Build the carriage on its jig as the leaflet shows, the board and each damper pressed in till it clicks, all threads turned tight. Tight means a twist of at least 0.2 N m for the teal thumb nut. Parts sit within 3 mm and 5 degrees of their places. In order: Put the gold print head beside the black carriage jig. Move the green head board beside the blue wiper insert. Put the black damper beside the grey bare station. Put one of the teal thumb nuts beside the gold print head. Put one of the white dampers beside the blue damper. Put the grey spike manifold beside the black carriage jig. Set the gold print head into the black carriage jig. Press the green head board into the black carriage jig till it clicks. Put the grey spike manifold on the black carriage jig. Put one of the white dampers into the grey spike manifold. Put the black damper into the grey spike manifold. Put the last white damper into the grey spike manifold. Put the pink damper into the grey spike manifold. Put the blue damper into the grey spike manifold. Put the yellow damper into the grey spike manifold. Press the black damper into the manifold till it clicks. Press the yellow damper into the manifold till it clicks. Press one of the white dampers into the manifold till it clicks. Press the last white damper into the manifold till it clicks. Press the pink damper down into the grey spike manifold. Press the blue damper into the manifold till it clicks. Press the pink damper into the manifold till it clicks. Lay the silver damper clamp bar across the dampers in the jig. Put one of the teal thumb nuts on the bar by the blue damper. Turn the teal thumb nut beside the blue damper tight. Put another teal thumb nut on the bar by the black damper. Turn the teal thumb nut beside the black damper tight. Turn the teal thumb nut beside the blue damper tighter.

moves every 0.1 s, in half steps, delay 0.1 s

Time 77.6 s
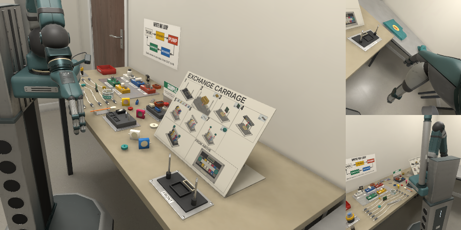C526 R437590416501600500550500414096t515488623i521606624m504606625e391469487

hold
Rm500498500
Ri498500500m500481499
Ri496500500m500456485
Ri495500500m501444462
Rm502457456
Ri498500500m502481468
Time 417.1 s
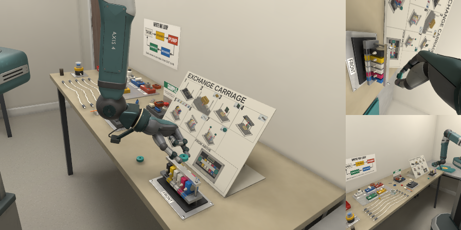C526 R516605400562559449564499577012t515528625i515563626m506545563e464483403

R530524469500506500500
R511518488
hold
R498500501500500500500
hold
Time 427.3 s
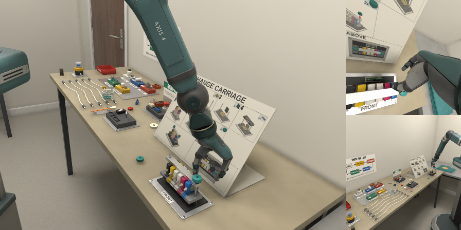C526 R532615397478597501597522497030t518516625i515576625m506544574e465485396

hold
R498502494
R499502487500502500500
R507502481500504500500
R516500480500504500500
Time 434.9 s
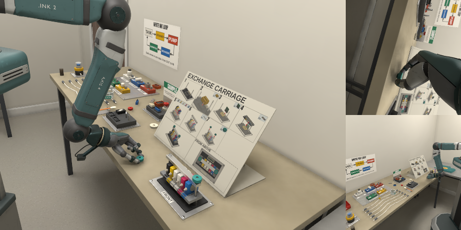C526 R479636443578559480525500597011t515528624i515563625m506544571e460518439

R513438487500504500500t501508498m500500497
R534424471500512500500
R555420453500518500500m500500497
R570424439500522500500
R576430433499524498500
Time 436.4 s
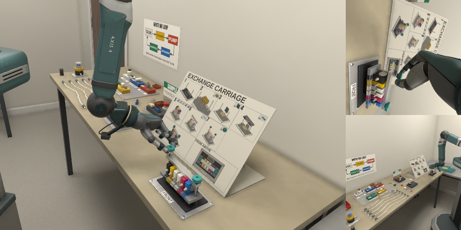C526 R504609419570559460550500586012t515528624i515563626m507545563e463487416

R500506500
R500510500
R500512500
R500512500
R498512501
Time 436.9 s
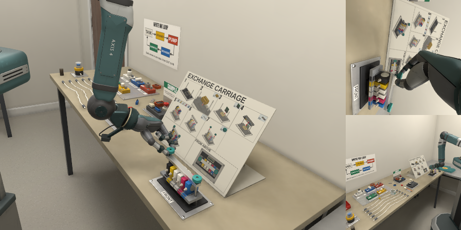C526 R504611419569560460551499586012t515528624i515563626m507545563e464489416

R498512501
R500508500
hold
hold
hold
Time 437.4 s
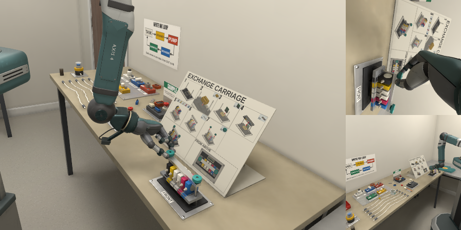C526 R504613419569560460551499586012t515528624i515564626m507545563e465491417

hold
hold
hold
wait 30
R506496494519516519500t500504500i501495499
R511492491536532538500t500499500i500499500
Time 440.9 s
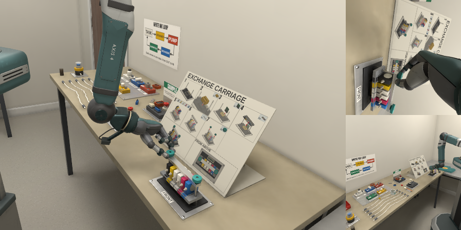C526 R504613419569560460551499586012t515528624i515564626m507545563e465491417

R515490490541540545500t500497500i500502500
R519492493541544545500t500495500i500503500
R517496494540548543500t500489500i500511499m500500502
R514498496536548541500t500492500i500511499m500499507
R512498497531550542500m500498508
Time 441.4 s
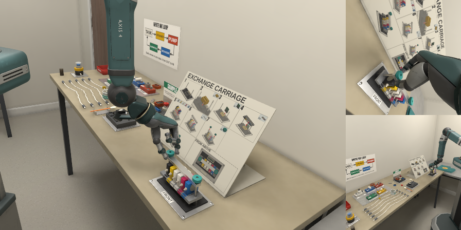C526 R506613418526592470580497560019t515523624i515569626m507545563e460477412

R514500496530554540500t500498500i500503500m500499507
R516506495528556539500m499500505
R515508497523552535500
R514504510512530523500i500499500m500500502
R510502522
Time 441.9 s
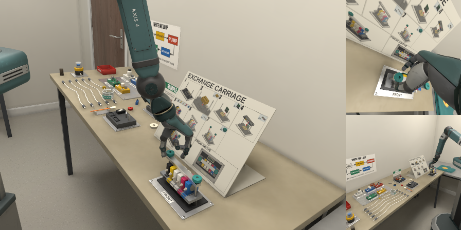C526 R508614418482598494597519517028t515517624i515577625m506543573e459475408

R512500526500496500500t502502500m500500501
R518498521
R525500513t503506500
R528500503t501507500
R526500493500500500500t498509500
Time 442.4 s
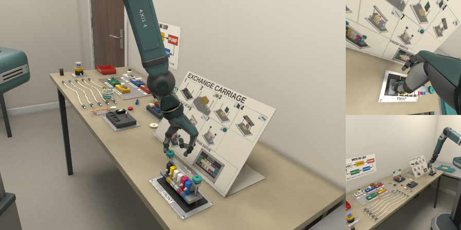C526 R512615423478597497596522515033t517512625i515576625m506543574e460477411

R521500484500502500500t495509499
R511500476499504498500t492507499
R503500472499504498500t489505499
R493502474499502498500t487500500
R483502480499502498500t490495500
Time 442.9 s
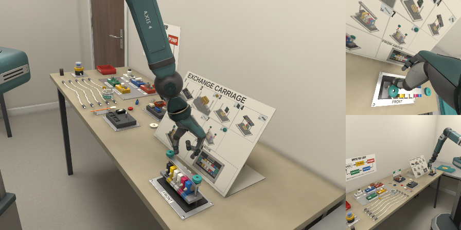C526 R516614419478597498597523511019t519526623i515576625m506543574e461478408

R475502490t494492501
R473502498500498500500t498491501
R477502508500496500500t501492501
R479500516500494500500t504492501
R486500523500494500500t506494501
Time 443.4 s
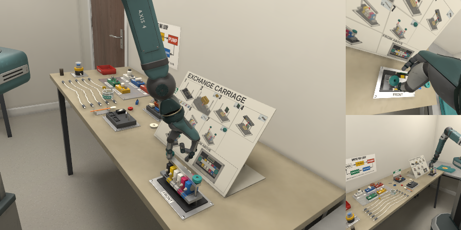C526 R511615417478597498597522511027t507518624i515576625m506543574e460476408

R496500527500494500500t508496501
R509500525500494500500t507500500
R517500520t506502500
R521500510t504505500
R523500502t502507500
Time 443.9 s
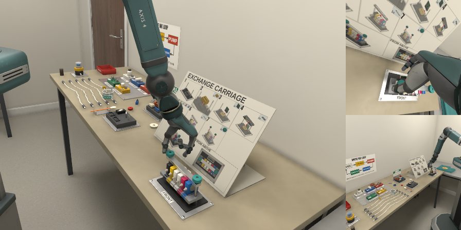C526 R511615423478597497596523515035t516510625i515576625m506543574e460477411

R523500492500502500500t499508499
R522500483t497509499
R514500477500504500500t494509499
R504500473499504498500
R494502473499504498500t486506500
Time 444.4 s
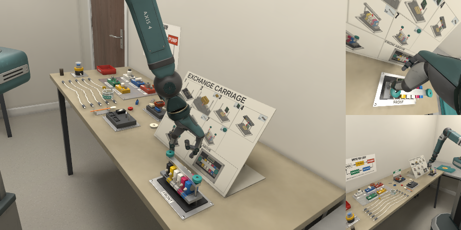C526 R516615421477597497596523513030t528516624i515576625m506543574e461478409

R482504476500502500500t483501500
R472504487t484495500
R468502499t489491501
R470502509500496500500t494488501
R479502516500496500500t499490501
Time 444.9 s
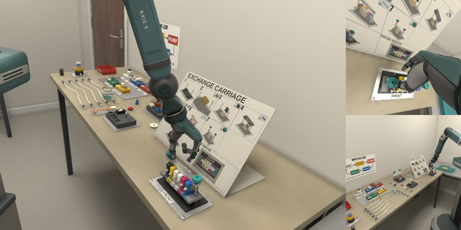C526 R512615416478598498597522510020t508525623i515576625m506543574e461477407

R488502522500494500500t504492501
R496500527500494500500t507495501
R507500526500494500500t508498501
R516500521t508502501
R523500509t507505501
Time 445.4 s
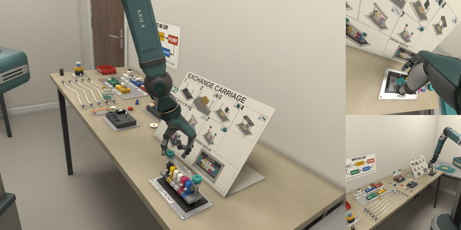C526 R510615422478597496596522515035t510510624i515576625m506543574e460476410

R527500502t505508500
R525500491500502500500t502509500
R522498483500504500500t498511499
R514500477500506500500t494511499
R506500472t491509499
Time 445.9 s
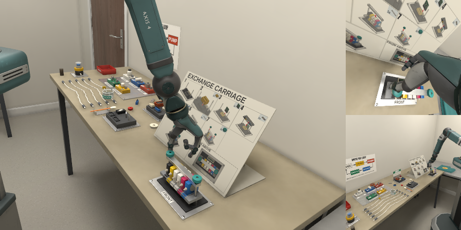C526 R515615422478597497596523514032t525513625i515576625m506543574e461478410

R496500472499504498500t489508500
R487502475t484504500
R475504483t484496501
R469504496t484491501
R469504511500496500500t489487501
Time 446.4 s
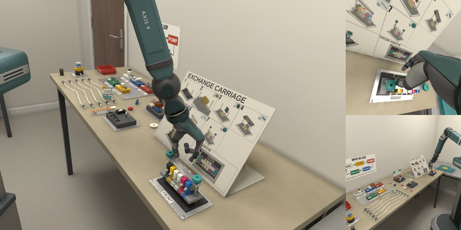C526 R514615416478598498597522510015t514530623i515576625m506543574e461477406

R474504519500496500500t495486501
R486502523500494500500t501489501
R496500527500494500500t506492501
R507500526500496500500t508496501
R516500521500496500500t510501501
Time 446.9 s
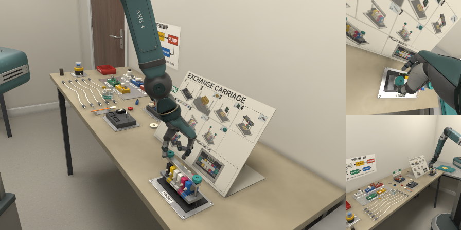C526 R509615420478598497596522515033t504512624i515576625m506543574e460476409

R523500509500498500500t509505501
R526500500500502500500t507508500
R525500491t504511500
R524498485500504500500t500513499
R515500476500506500500t495514499
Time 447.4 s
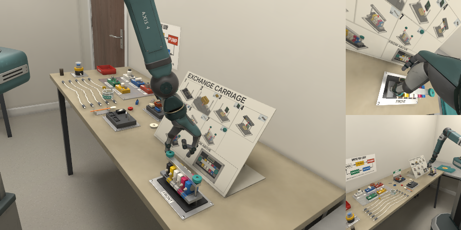C526 R514615423478597496596522515037t522508625i515576625m506543574e461478410

R506500472t492511499
R496500472499504498500t487510499
R485504474t483505500
R475504483t484496500
R470502498t488491501
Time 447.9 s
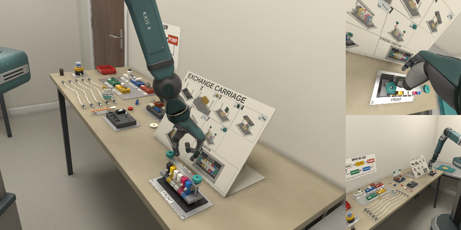C526 R515615417478598498597522510016t519530622i515576625m506543574e461478407

R472502511500498500500t493489501
R479502518500496500500t498489501
R488502522500494500500t504490502
R494500528500494500500t508493502
R505500526500496500500t511497502
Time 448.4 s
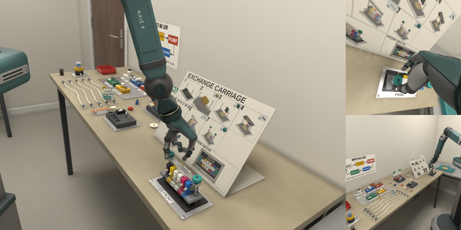C526 R510615419478598497597522513029t503516623i515576625m506543574e460476408

R514500522500496500500t511501501
R514498522500496500500t509505500
R509496521500496500500t506507500
R501498513t502506500
R499500506t499503500
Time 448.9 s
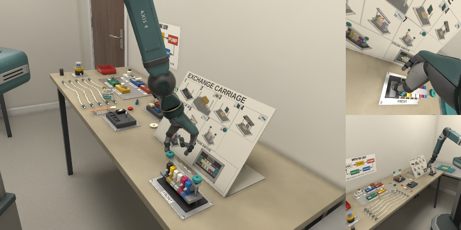C526 R512615425478598496596522518031t517514625i515576625m506543574e460477412

Rt498502500
hold
Rt499500500
hold
R501500497
R501502490500502500500
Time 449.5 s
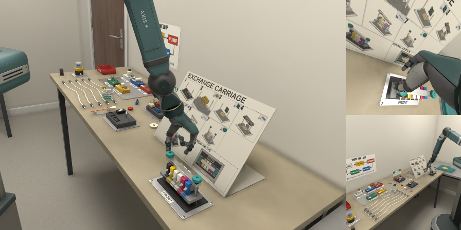C526 R512615426478598496596522518028t516517625i515576625m506543574e460477412

R507504486
R518502484500504500500
R522500483500504500500
R520500480500504500500t496502499
R513500475500504500500t492503499
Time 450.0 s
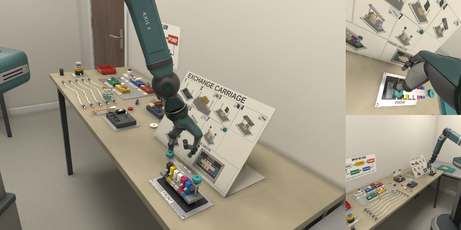C526 R515615423478597497596522515030t523515625i515576625m506543574e461478410

R503500472500506500500t488503499
R493500471500504500500t487500500
R480502477500502500500t484495500
R472502490t487490501
R471502502t491488501
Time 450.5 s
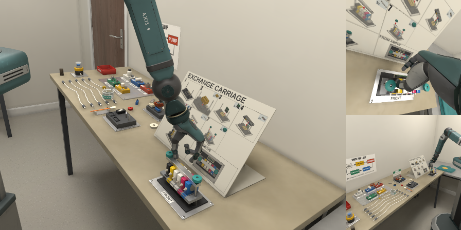C526 R515615416478597498597522510020t512525623i515576625m506543574e461478407

R476500511500496500500t497491501
R482500516500494500500t503496501
R490500521500494500500t507501500
R497500525500494500500t508503500
R506500525t507504500
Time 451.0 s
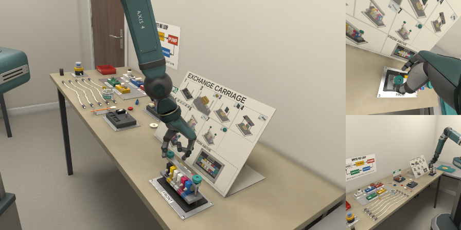C526 R509616419478597497597522514032t510513624i515576625m506543574e460476408

R517500520500496500500t507506500
R520498520t505507500
R518496524500496500500t503509500
R510496520500496500500t500509499
Rt498502500
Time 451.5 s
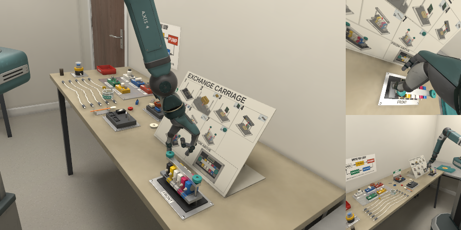C526 R513615425478597496596523518027t518518624i515576625m506543574e460478412

Rt497498500
hold
hold
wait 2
R500498500
hold
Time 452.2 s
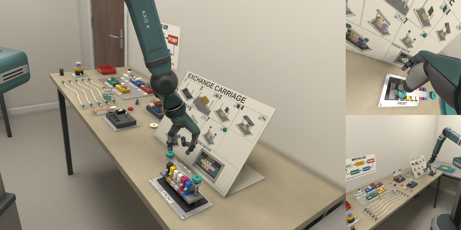C526 R513615426478597496596522518027t515518624i515576625m506543574e460478412

R500496500
R500490500
R500482500
R498474501
R498470501
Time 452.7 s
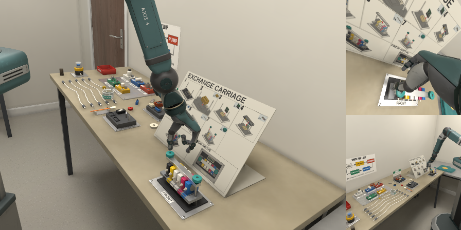C526 R513613426478597496596522518028t515518624i515576625m506543574e459476412

R500480500
R500492500
hold
hold
hold
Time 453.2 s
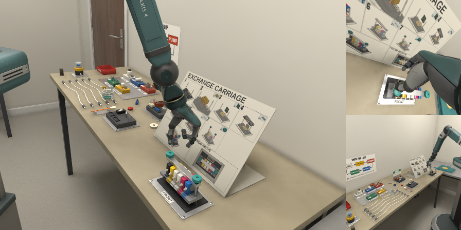C526 R513608426478597496596522518028t515518624i515576625m506543574e457472412

Rt500496501i501504501m500500504
Rt500488501i501514501m499503520
Rt500478500i505520501m499524542
Rt500475498i508524498m500555545
Rt500481498m501554530
Ri504509498m501541509
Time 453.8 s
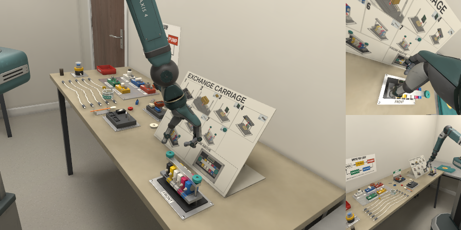C526 R513609426478597496596522518080t515494624i521600626m505577622e457473412

Rm501519500
hold
hold
hold
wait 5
R494496494496488491500t500504501i500497501m500497500
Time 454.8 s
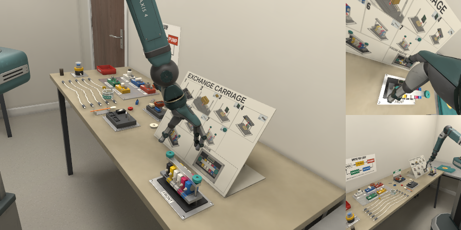C526 R513609426478597496596522518096t515488623i524606624m506606625e457473412

R484494489491476482500t500517501i500485501m500488500
R473492484487466475500t500516501m500487500
R469492482481460470500t500513500i500488500m500488500
R470496479478460469500t500511500i500490500m500488500
R474502481480466472500t500514500i500488500m500488500
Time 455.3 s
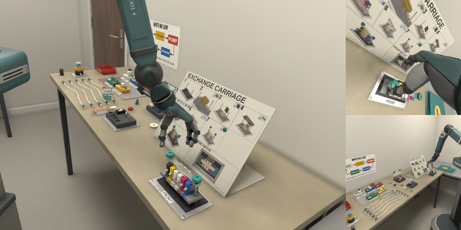C526 R509607423498599483592508539073t515504624i523591625m506594625e455469411

R482512487484476479500t500514500i500489500m500488500
R488520493490486488500t500511500i500489500m500488500
R493520497t500508500i500490500m500488500
R499512498499498498500t500502500i500495500m500495500
R499508498t500502500i500496500m500495500
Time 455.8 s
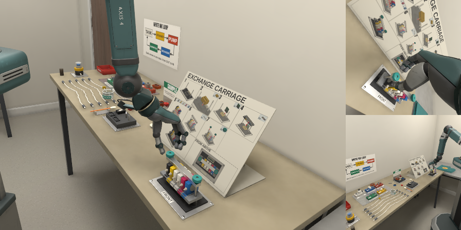C526 R505610419518594473583500556039t515521624i523574626m506575625e457472411

R500508500m500499500
R500508500t500505499i500496499m500497499
R500508500t500501500i500498500m500499500
R500508500t500505499i500497499m500497499
R500508500t500499500i500501500m500499500
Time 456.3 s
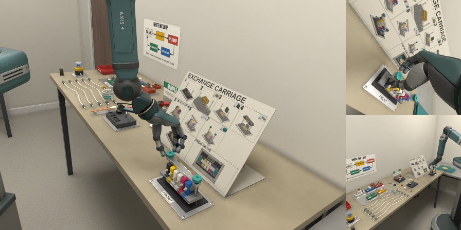C526 R505612419519594473583500556030t515525624i523569625m506570625e459474412

R500508500
R500508500m500501501
hold
hold
hold
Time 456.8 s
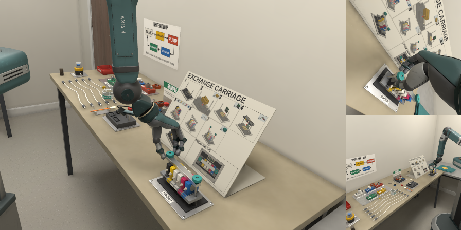C526 R505614419519594473583500556031t515524624i523569625m506570625e460476412

R497502502490486492500t500504500i500496500m500495500
R495502503480474484500
R497500502486482490500m500495500
R500500500497496499500t500503500i500496500m500495500
R502500499504504502500t500503500i500496500m500495499
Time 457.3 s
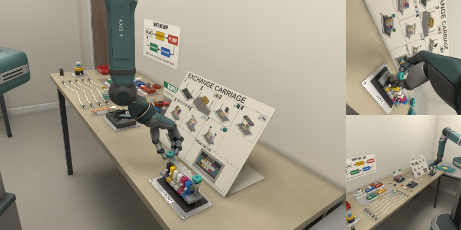C526 R505614419529590467576500565024t515527624i523566625m506565626e460478413

R502500499508510505500t500498500i500496500m500499499
R503498498518524513500t501506498i500498499m500496498
R504498495529540519500t502524492i499491496m499488495
R505498492542558521500t505538483i498484493m499481491
R506496491548570519500t506540480i497481492m499479489
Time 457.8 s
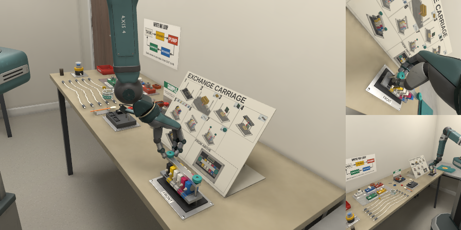C526 R505614419512597479589499546018t515530623i524562624m506563625e460476411

R505498492544562512500m499479490
R503498493535550506500i496481493
R501498494530544502500
R500498493532544501500i496480492
R497500492536548496500t503538480m504484492
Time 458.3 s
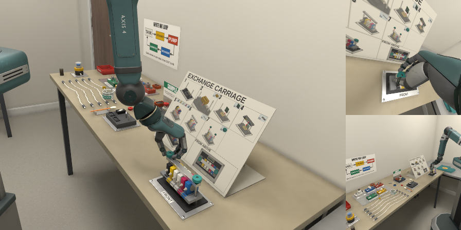C526 R505614419501599512600499496015t518532623i523562625m501559623e460476408

R496502493541550493500
R495500496527534494500t500539480i498479491m503486495
hold
Rt499540479m499487496
hold
